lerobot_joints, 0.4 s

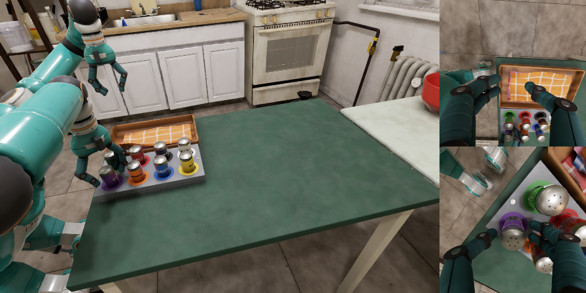R joints 149 54 -83 121 116 -85 52, 381 -28 64, -1 0 -100, 71 71 -1, 52, tips 0 -35 145, 12 35 147, -12 34 146. L joints 145 98 -65 120 -54 113 64, 383 282 179, 0 0 -100, 100 1 0, 40, tips 0 29 145, 12 -28 147, -12 -28 146. Torso joints 223. Base. Camera 621 -524 480, 12 78 -61, 98 -20 -6
{"right_j1.pos": 149.3, "right_j2.pos": 54.4, "right_j3.pos": -82.7, "right_j4.pos": 120.9, "right_j5.pos": 116.1, "right_j6.pos": -84.6, "right_j7.pos": 52.2, "right_grip.pos": 42, "right_thumb_x.pos": 0.0, "right_thumb_y.pos": -35.2, "right_thumb_z.pos": 145.2, "right_index_x.pos": 11.5, "right_index_y.pos": 34.6, "right_index_z.pos": 146.9, "right_middle_x.pos": -11.5, "right_middle_y.pos": 34.1, "right_middle_z.pos": 146.3, "left_j1.pos": 145.3, "left_j2.pos": 98.1, "left_j3.pos": -64.9, "left_j4.pos": 120.3, "left_j5.pos": -53.5, "left_j6.pos": 112.7, "left_j7.pos": 63.8, "left_grip.pos": 31, "left_thumb_x.pos": 0.0, "left_thumb_y.pos": 29.0, "left_thumb_z.pos": 145.4, "left_index_x.pos": 11.5, "left_index_y.pos": -27.5, "left_index_z.pos": 146.8, "left_middle_x.pos": -11.5, "left_middle_y.pos": -27.8, "left_middle_z.pos": 146.4, "t1.pos": 222.6, "forward.pos": 0.0, "left.pos": 0.0, "turn_left.pos": 0.0}

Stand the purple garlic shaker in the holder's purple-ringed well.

{"right_j1.pos": 151.6, "right_j2.pos": 55.0, "right_j3.pos": -80.3, "right_j4.pos": 118.4, "right_j5.pos": 119.6, "right_j6.pos": -87.9, "right_j7.pos": 50.8, "right_grip.pos": 43, "right_thumb_x.pos": 0.0, "right_thumb_y.pos": -36.2, "right_thumb_z.pos": 145.2, "right_index_x.pos": 11.5, "right_index_y.pos": 34.5, "right_index_z.pos": 146.9, "right_middle_x.pos": -11.5, "right_middle_y.pos": 34.8, "right_middle_z.pos": 146.3, "left_j1.pos": 145.3, "left_j2.pos": 98.0, "left_j3.pos": -64.9, "left_j4.pos": 120.3, "left_j5.pos": -53.5, "left_j6.pos": 112.7, "left_j7.pos": 63.8, "left_grip.pos": 32, "left_thumb_x.pos": 0.0, "left_thumb_y.pos": 29.3, "left_thumb_z.pos": 145.5, "left_index_x.pos": 11.5, "left_index_y.pos": -27.9, "left_index_z.pos": 146.9, "left_middle_x.pos": -11.5, "left_middle_y.pos": -28.3, "left_middle_z.pos": 147.1, "t1.pos": 222.6, "forward.pos": 0.0, "left.pos": 0.2, "turn_left.pos": 0.0}
